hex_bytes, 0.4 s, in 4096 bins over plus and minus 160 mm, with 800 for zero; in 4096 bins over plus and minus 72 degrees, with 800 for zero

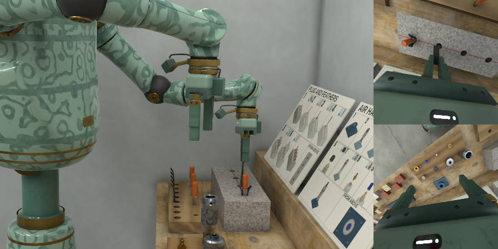R 37 204 1094, 0 100 0, 26 0 97, 110. L 186 370 1535, 0 99 -14, -6 14 99, 12. Base. Camera 548, 0 17 98, 100 -3 0

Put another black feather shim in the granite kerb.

8008008008008008000007FD869852800800800FFF800800800
